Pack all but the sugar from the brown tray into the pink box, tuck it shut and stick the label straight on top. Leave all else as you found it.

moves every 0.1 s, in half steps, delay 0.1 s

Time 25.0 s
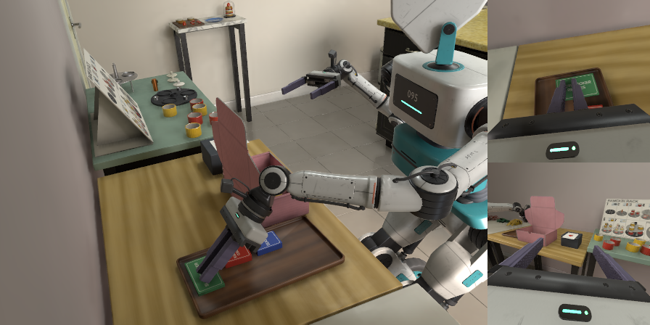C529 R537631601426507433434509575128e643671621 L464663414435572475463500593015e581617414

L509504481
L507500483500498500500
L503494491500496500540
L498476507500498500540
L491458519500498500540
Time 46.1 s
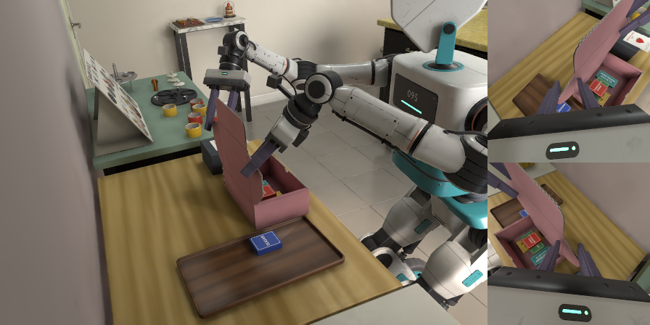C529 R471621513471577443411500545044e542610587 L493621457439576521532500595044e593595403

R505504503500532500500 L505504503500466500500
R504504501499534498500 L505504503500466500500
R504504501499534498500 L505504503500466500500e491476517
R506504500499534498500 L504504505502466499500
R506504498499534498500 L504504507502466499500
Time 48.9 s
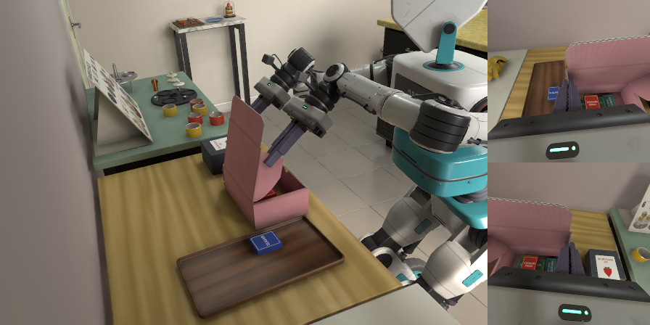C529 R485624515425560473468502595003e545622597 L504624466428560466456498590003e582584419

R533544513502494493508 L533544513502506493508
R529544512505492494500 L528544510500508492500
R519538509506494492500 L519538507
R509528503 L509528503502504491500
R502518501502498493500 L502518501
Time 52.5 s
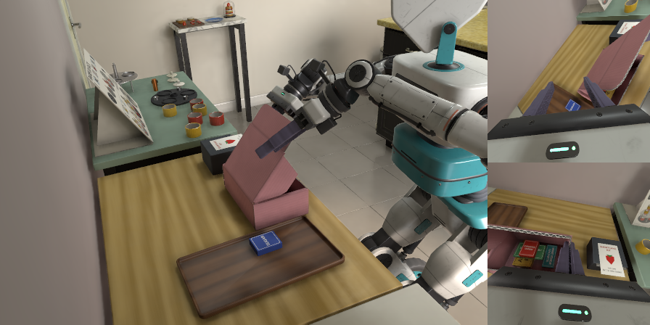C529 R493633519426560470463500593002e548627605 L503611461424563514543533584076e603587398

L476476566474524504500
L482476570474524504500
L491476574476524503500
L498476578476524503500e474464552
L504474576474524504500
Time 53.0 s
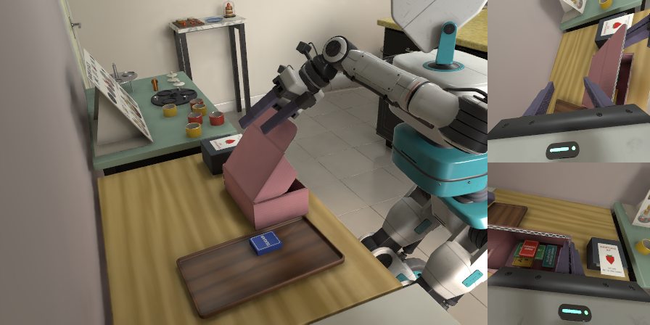C529 R493633519426560470463500593002e548627605 L497604480426565516559552561076e591579412

L509478577474524504500
L514482573476522503500
R498508499501500496520 L516486566480520502500
R498504501499500498500 L515494550486514502500
R501502502 L513502529492508502500
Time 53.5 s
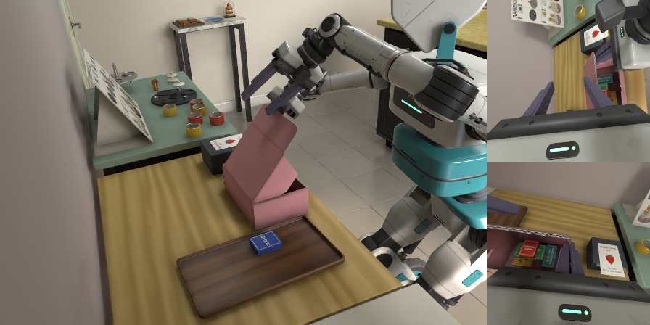C529 R493633519426560470463500593002e548627605 L500598501428567516568566533076e586571427

R500500500500500500500 L508502512
hold
hold
hold
L500502500
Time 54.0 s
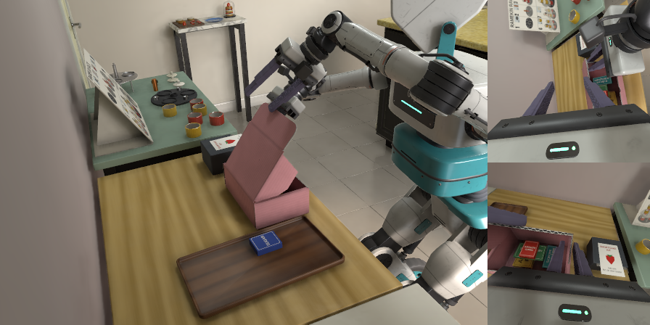C529 R493633519426560470463500593022e548628605 L502598505427567516568567528076e585569429

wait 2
R507506504503492503500
R514514506504484505500
R519520509507476508500
R524522510507470510500
R528526510507470510500
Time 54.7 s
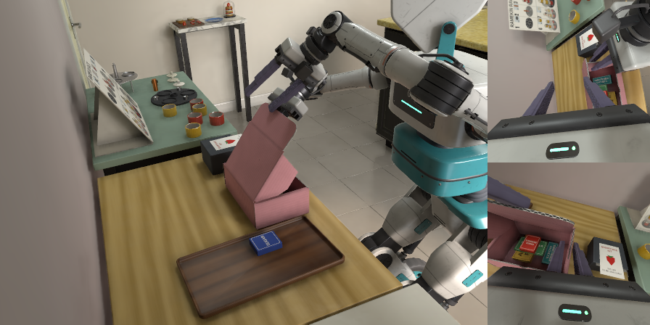C529 R496635520427558464452495588022e552629611 L502598505428567516568567528076e585570429

R528526510509470510500
R526526509510470512500
R524524510508470512478
R516518510507468510500
R505510509509468510500
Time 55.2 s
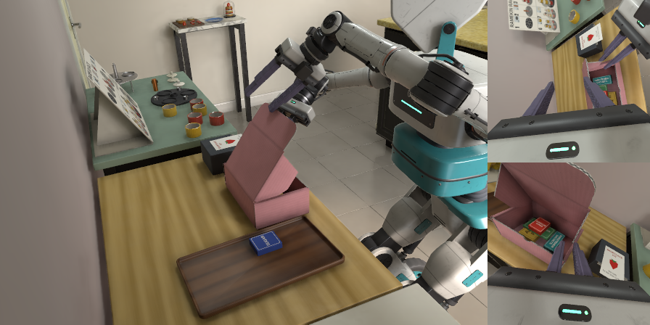C529 R504642523434554448431482570022e562631627 L502598505428567516569567528076e585570429

R498504509509470510500
R496502507509470510500
R495504506507474508500
R495510506504482507500
R497516505503490503500 L507508504499500498500
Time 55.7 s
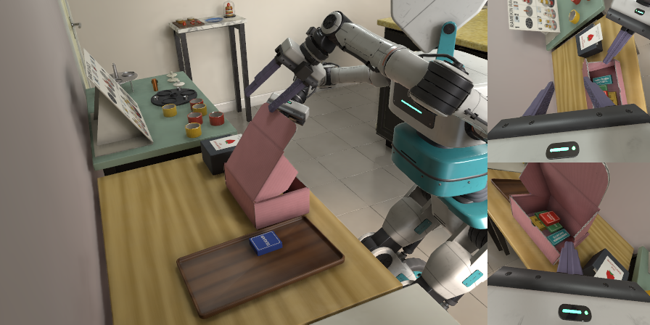C529 R504644525446553435416470546000e569628635 L502598505428567516568567528076e585570429

R501514502 L517516507501500498500
R500512500500500500500 L522524512501502498500
L525530513501500496500
L525534513502500493500
L521538513505500490500
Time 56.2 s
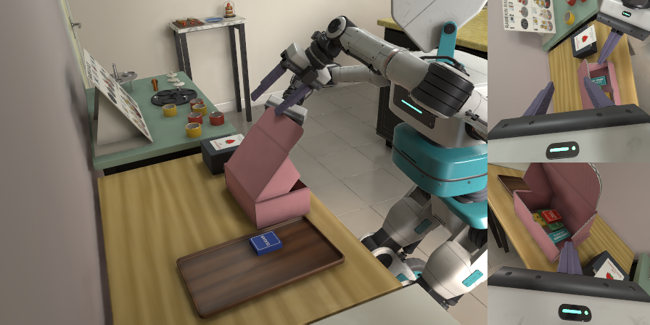C529 R503646525448552433415468541000e571628637 L507603507429568517570566528076e585570428

L515542508507500488500
L510546505506500486500
L501548502504500486500
L493550498503500489500
L488550495502500493500
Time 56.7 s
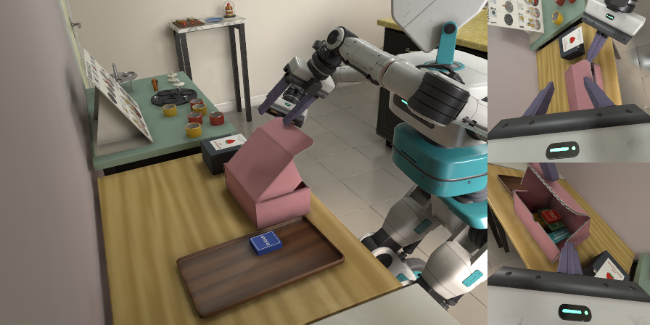C529 R503646525448552433415468541000e571628637 L511613509437575520577556531076e583574427

L481548493
L476544489
L471538488e495514497
L471530488
L476520490
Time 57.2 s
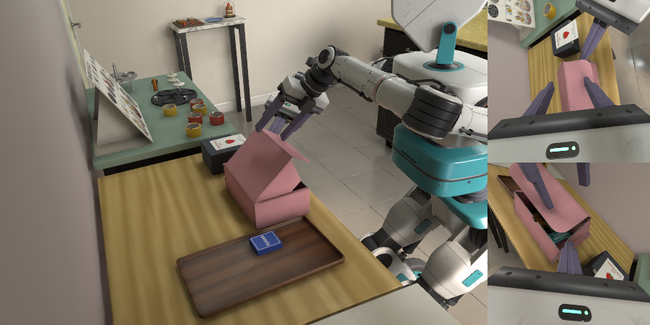C529 R503646525447552433415468542000e571628636 L508625508440577522579552532077e581580426

L490498495
L504478501
L514460506
R498508501 L517452507
R493500506501502496500 L512452505499500504500
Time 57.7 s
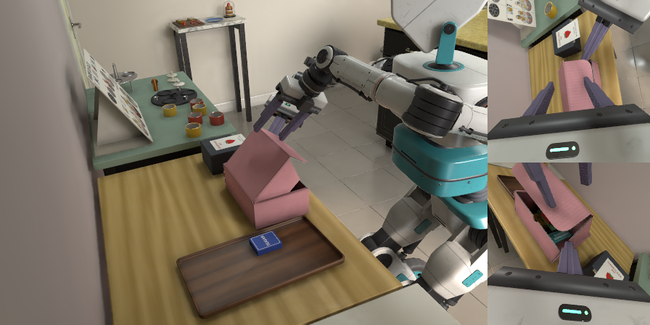C529 R503646525447552433415468542000e571628637 L508622508440577521579553532076e581579426

R484492511498504492500 L505464503499500504500
R456490507492508486500e484494488 L502478501
R432492495485512479500e469500472
R419500481482514476500
R416502471482516474500
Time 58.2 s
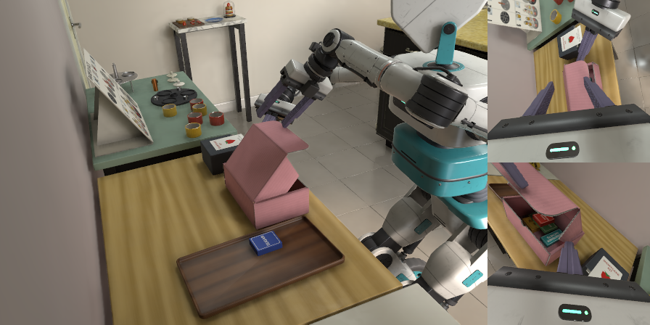C529 R494644526449553432415480548000e567627633 L510614509438576521578555531076e583575427

R419502466482516474500
R429502465482516476500
R455508470486514481500
R482514476490510488500
R496518487
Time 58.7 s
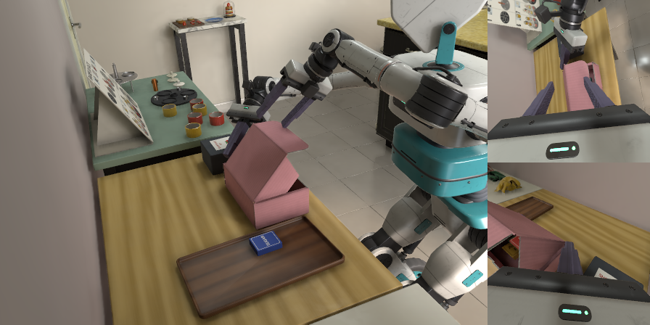C529 R475645517453553430420509560000e555631618 L510614509438576521578555531076e583575427

R499518498
R500516500
R500516500501500498500
hold
hold
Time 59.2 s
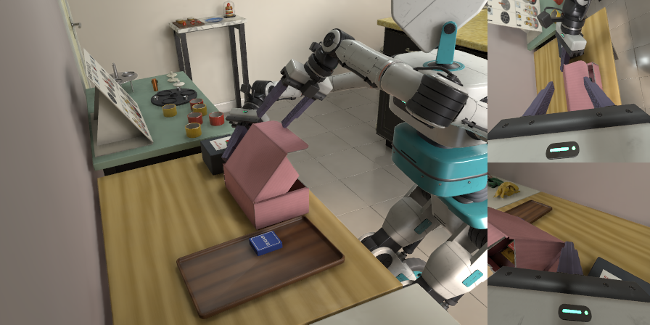C529 R475647516452552429422512561000e555632617 L510614509438576521577555531076e583575427

hold
hold
L498502499
L496502499
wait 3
L493504498
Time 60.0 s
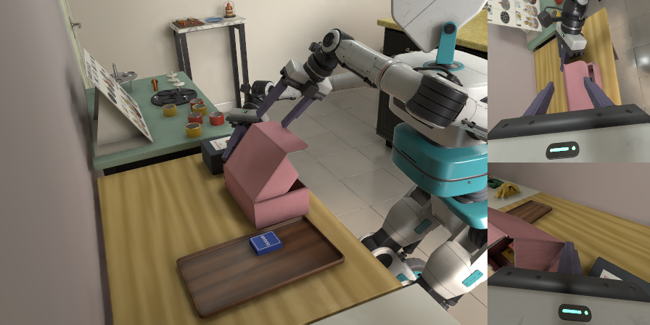C529 R475647516452552429422512561000e555632617 L510614508438576521578555531076e583575427

L491506497
L491516497499498498500
L493526498501498498500
L495534497501500498500
L496538499
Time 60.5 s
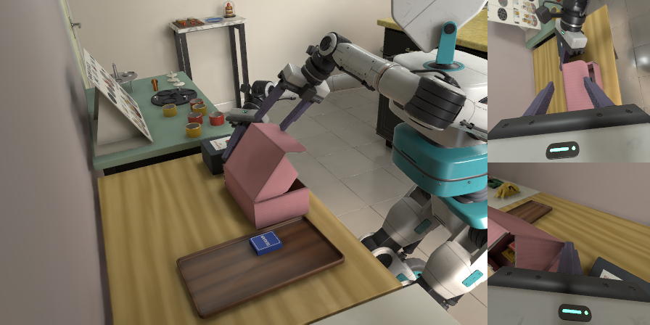C529 R475647516452552429422512561000e555632617 L508617508439576521578554532076e582576427

L493540498503500495500
L491540497503500489500
L486540496507500481500
L486540494511500474500
L483536493512500469500
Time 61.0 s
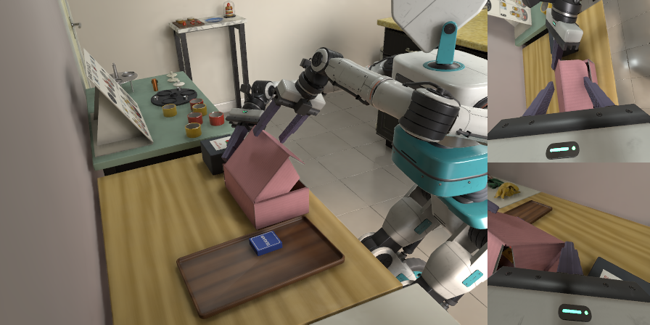C529 R475647516452552429422512561000e555632617 L507627507446581524583545534076e579582426

L481534493511500467500
L481532493513500467500
L481528493512500469500
L484522494510500476500
L488516495506498486500
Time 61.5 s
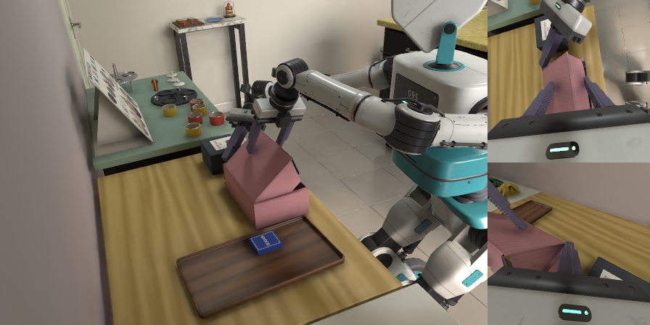C529 R475647516452552429422512561000e555632617 L503635506473590535592513537077e574591432

L493512498502498493497
L496512499501500498509
hold
L498508499499500498500
hold
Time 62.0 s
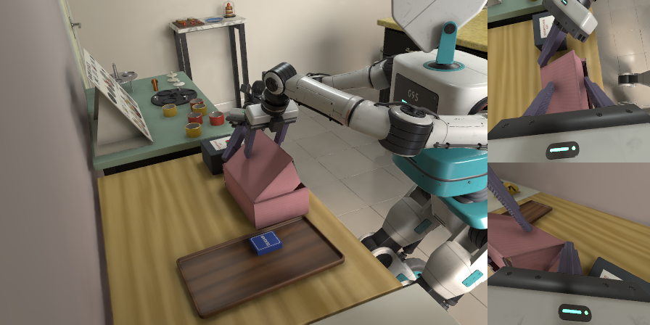C529 R475647516452552429422512561000e555632617 L502637505479590538592506538077e573593434

L500506500499500498490
hold
hold
L500510500499500502500
L500514500497500505500
L507518502494500508509
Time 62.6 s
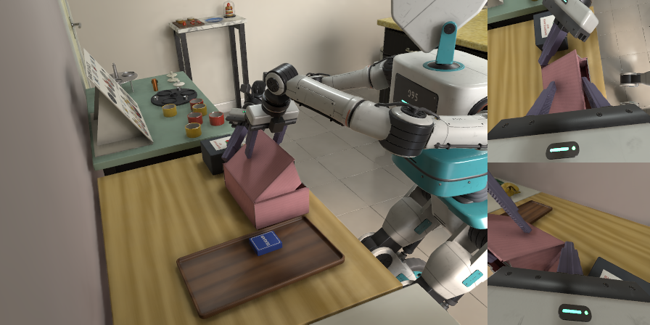C529 R475647516452552429422512561000e555632617 L501637505476590537592509538067e573593433

L504516501
hold
L502508499
hold
R498502501500500500500 L498502501500500500497
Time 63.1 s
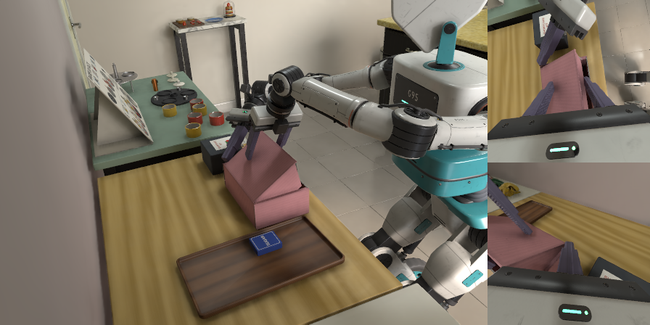C529 R475647516452552429422512561000e555632617 L502639505473590535592513538077e574593431

hold
hold
L500502500500500500496
hold
L502502499499500498504
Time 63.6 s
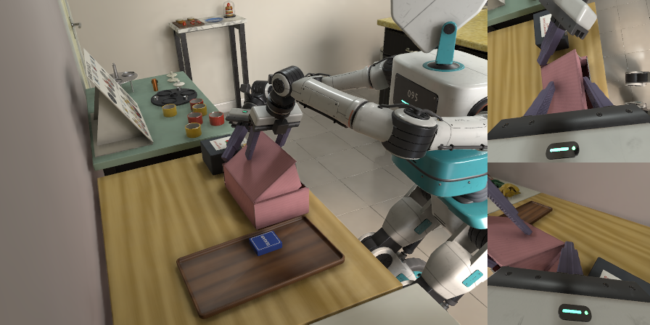C529 R474646516452551429422513561000e556632617 L502639505472590535592514538073e574592431

R500510500
R500514500 L502504501501500496500
R500516500 L503506503499500498500
L505510503499500502497
L507516504496500507500
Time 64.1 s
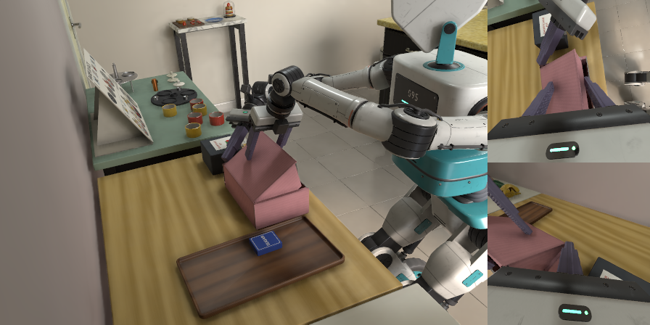C529 R474647516452550428422512561000e556633617 L502639505473590534592514538078e574592431

L512520505493500512500
L512516507495500512509
L512512505497500505508
L510498505
L512484507
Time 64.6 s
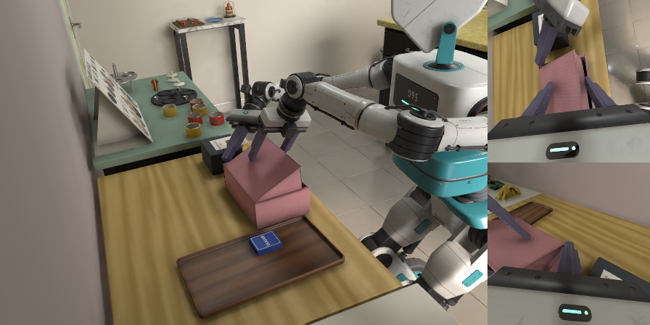C529 R475647515452550428422512561000e556633617 L505642506463588530590524537084e575592427

L524472511
L544472520
L548488521
L543510518
L531530514
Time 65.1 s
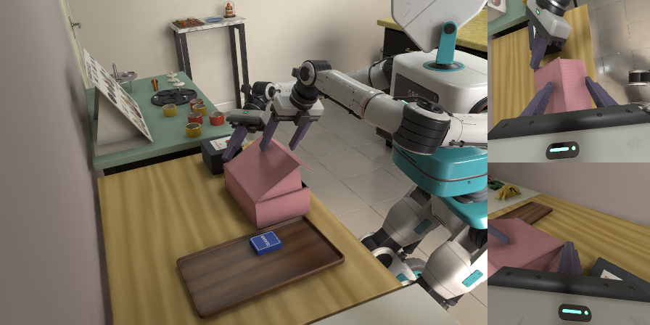C529 R475647515452550428422513561000e556633617 L514637510464588530590524537084e577588426

L519542509
L512546505
L507544502
L504536501
L502526501
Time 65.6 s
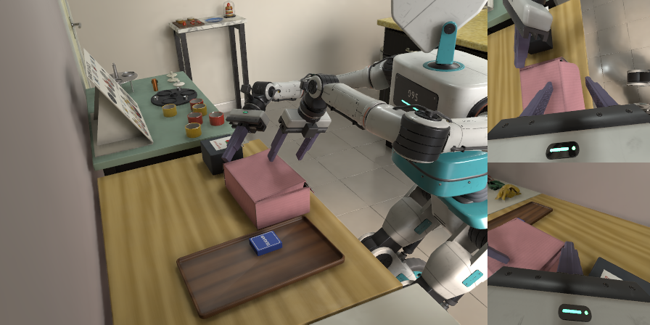C529 R475647515452550428422513561000e556633617 L518647512464588531590524537084e577592425

R497508503 L500516500
R497498505504500499537
R498488515506496505500 L500502500
R499480523507492515500 L500488500
R502480529509488522500 L500464500
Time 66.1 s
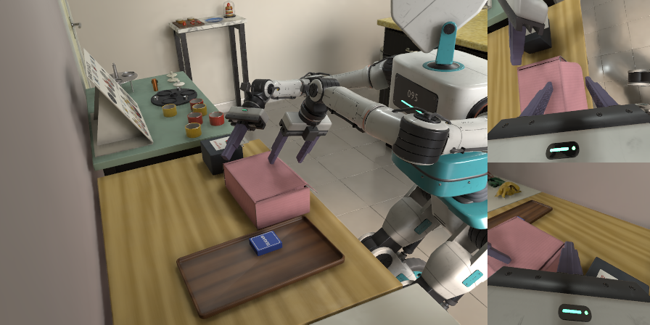C529 R474645518452551429420509560000e556632618 L519649512464588530590524537084e577592424

R505488532512484528500 L499442498500500500460
R507494536514484531500 L495446483504496499460
R507496536512482532500 L489458464508490500460e521484473
R506496534512482532500 L485476442513482500460
R508496533512482532500 L482490428517476501460
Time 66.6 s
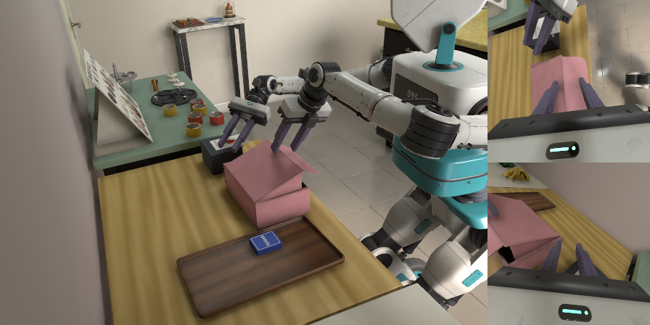C529 R476642527450545426414479546037e561631626 L517636506462587532588522543044e580588422

R508492533514482531500 L480498418521474500500
R509492531513482529500 L479498417520474498500
R509492531511482530500 L479500417518474499500
R509488531512484532500 L477500417518472499500
R511486528514484531500 L477502417518474499500
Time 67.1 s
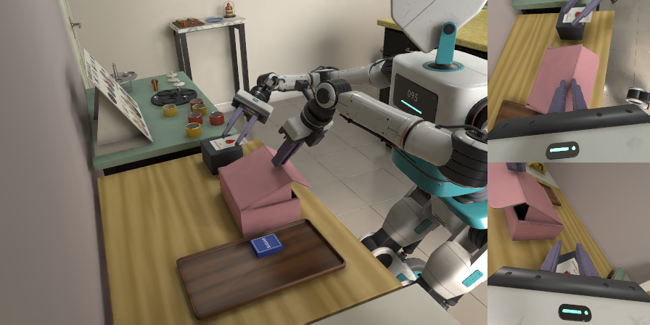C529 R478640536450539423419449528037e569632633 L512635484454580538574511567014e591594405

R512488528514482531500 L477500417519474501500
R515492529514482531500 L483500430515478500500
R520494532514482531500 L487500450510484499500
R526498536512482532500 L492500473504490501500
R531502541512482532500
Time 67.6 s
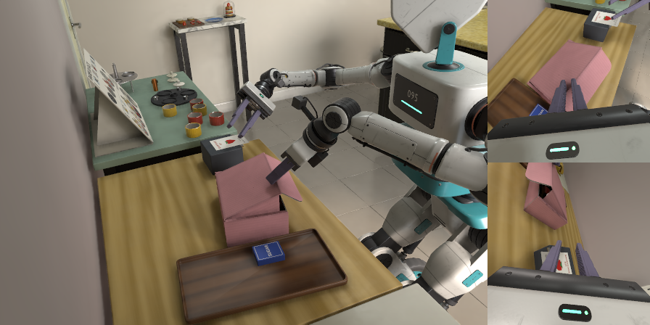C529 R483637545452533419436424507037e576631639 L507635466447575539559500581014e602600396

R537506545514482531500 L500500500500500500500
R539512545514482531500
R533520540511484528500
R525528534509486522500
R513530521507490515500
